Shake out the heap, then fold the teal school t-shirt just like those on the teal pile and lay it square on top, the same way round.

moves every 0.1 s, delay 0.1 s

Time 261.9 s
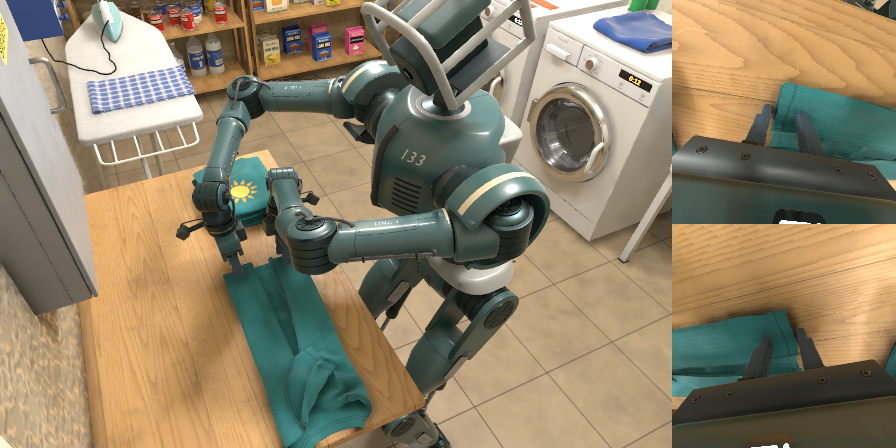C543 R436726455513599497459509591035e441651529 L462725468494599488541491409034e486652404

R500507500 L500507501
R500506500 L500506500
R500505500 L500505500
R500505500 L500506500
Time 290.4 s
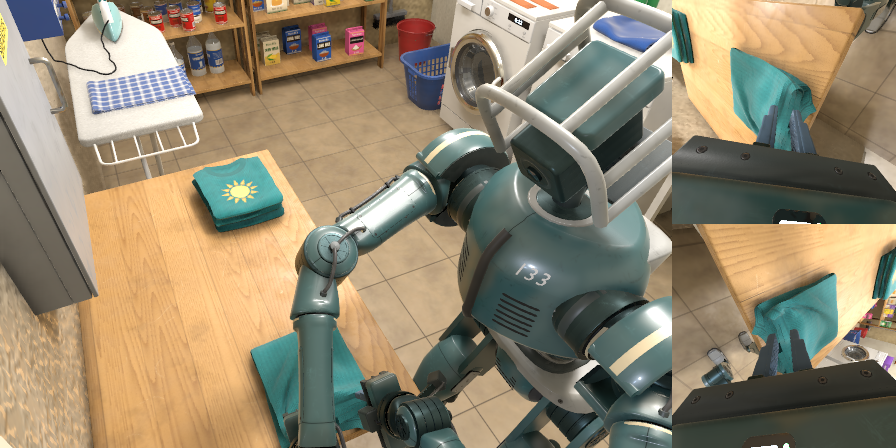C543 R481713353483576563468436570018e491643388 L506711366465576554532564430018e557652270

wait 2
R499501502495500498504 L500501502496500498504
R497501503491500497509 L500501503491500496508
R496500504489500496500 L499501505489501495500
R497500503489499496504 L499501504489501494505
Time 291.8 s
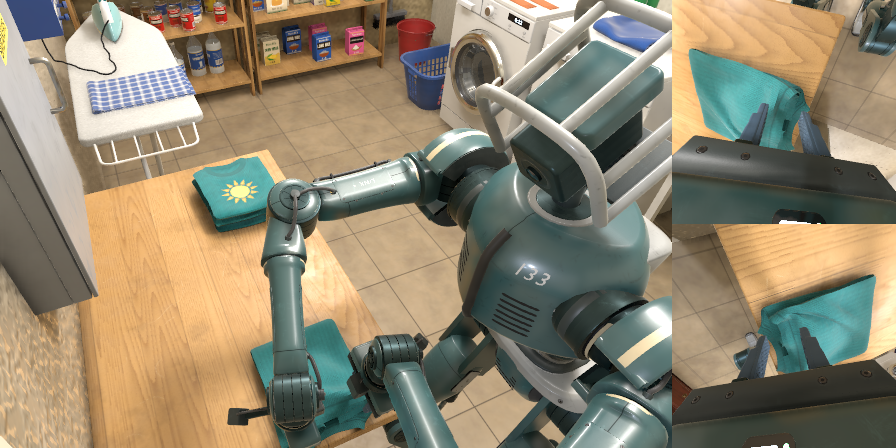C543 R478714356496596527461474588044e476638414 L506712370483596520540525412043e534641289

R499500502493500497500 L500500502494501497500
L500500501498500499500
hold
hold
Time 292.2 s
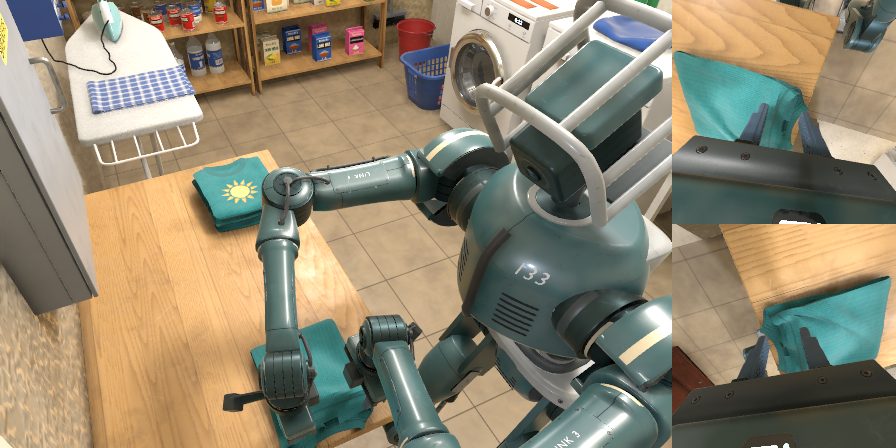C543 R477714357499598518460483590044e474638419 L506712371487598513540517410043e531640293

R500508498 L501507499501500500503
R500516496501500501503 L502515498
R500518495 L503518497501500500500
R500516496501500501503 L503516497502500500500
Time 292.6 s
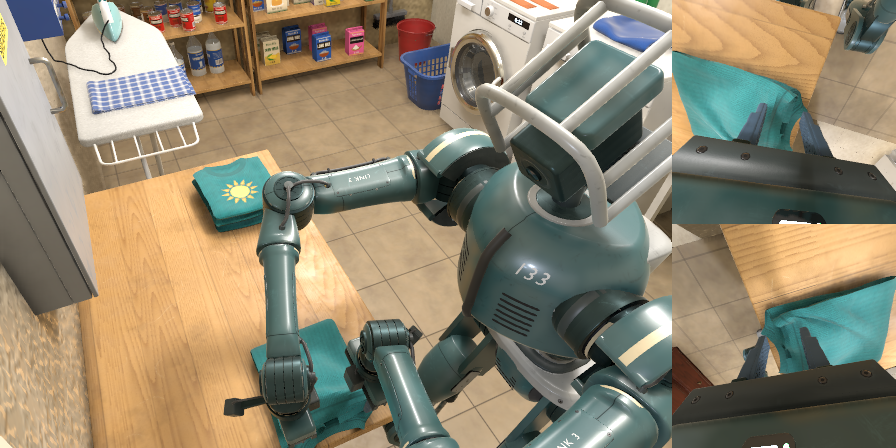C543 R477717356499598519460482590045e475640417 L506715371487598514541518410046e532642292

R499514497501500502500 L502513499
R500513498 L502512499
R500511499 L501511500501501500500
R500510500 L501510500e500504501
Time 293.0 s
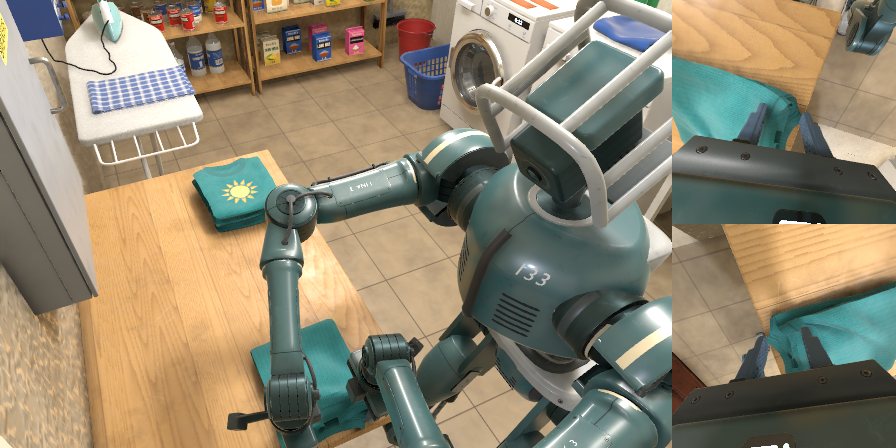C543 R477724354497598520460480589048e476644414 L507721370487598515540520411046e533647291

R500509500 L500508500e499502502
R500508500 L500507500
R500507500 L500507500
R500506500 L500506500
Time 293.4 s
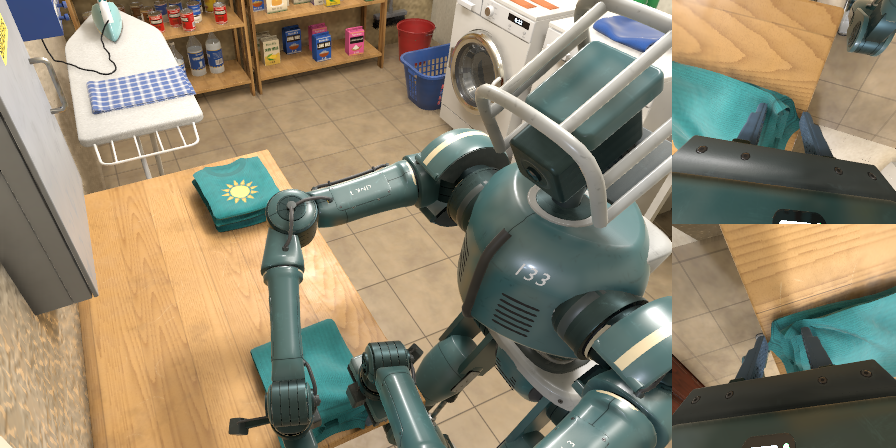C543 R477728354497598520460480590048e476646413 L507725370487598516540520410046e533648291

R499504500 L500505500
R500503500 L500504500
R500502500
hold
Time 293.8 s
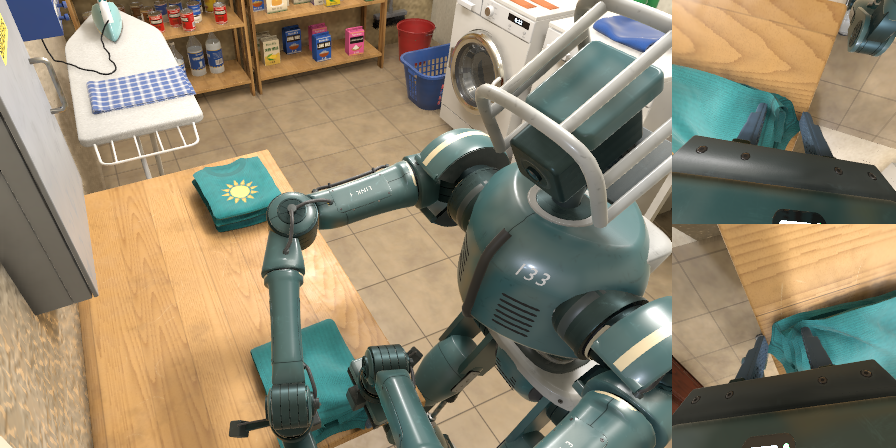C543 R477729354497598520460480589048e476647413 L507726370487598516540520411046e533649292

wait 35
R500501500500500500495 L500501500500500500496
L500501501
R499501502501500500490 L499501502501500500490
R499501503 L499501503
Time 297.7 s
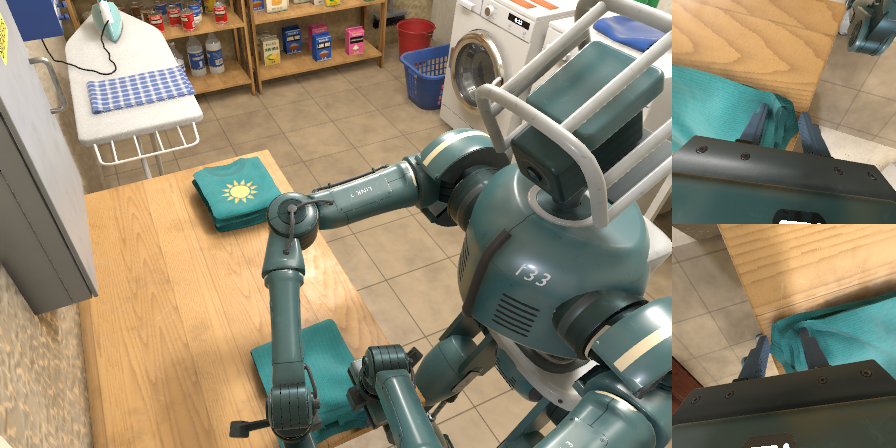C543 R477729354497598520460480589038e476647413 L507726370487598516540520410039e533649292

R498501503501500501495 L498501503501499500497
R498500503 L498500503
R499500503501500500494 L499500503501500501493
R498500504501500500500 L499500503
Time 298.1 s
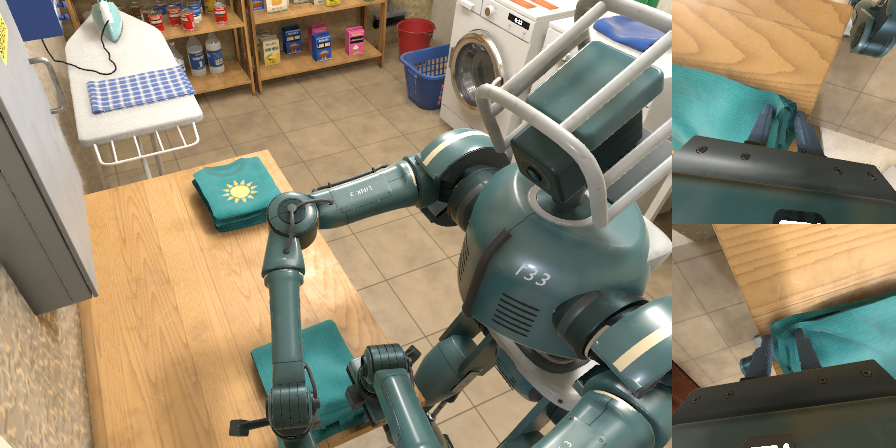C543 R477729355496598521460479589031e476646413 L507727371487598517541521411031e532649292

R498501503501500500493 L499500503500500500493
R498500503500500500500 L498500503
R498500504499500500492 L498500503499500499493
R498500504498500500500 L498499503
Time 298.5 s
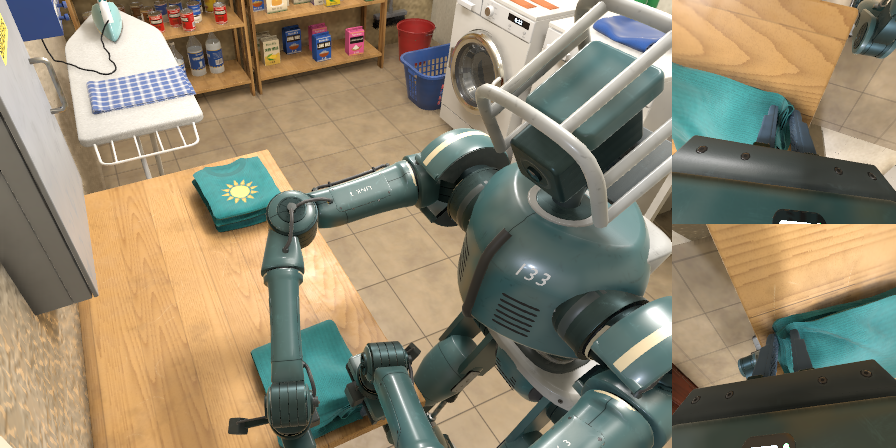C543 R476729357496597522460478589014e476646414 L506726372486597518540522411014e532649293

R498501504498500499496 L498500503498500499494
R498500504 L498500503
R498501504499500499500 L499501503498500499500
R498501502498500499500 L499501502498500499500
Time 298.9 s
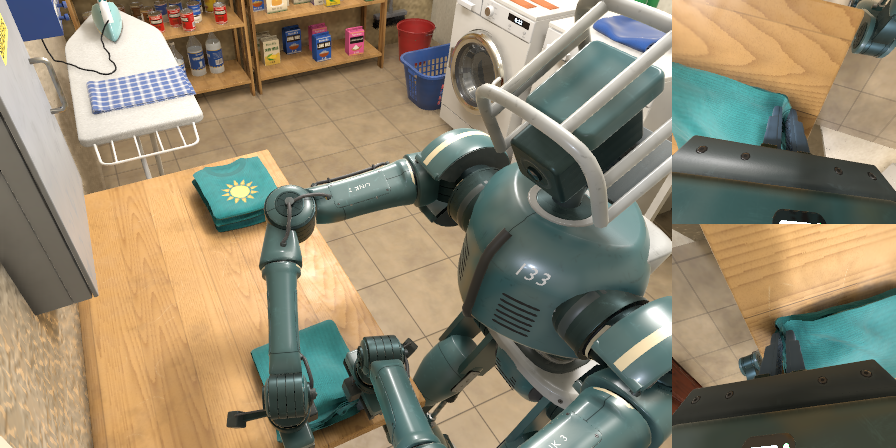C543 R475728358497598520460480589007e475645417 L505725374487598516540520411007e530649295

R499501502 L500501502498500499500
hold
hold
L500502500
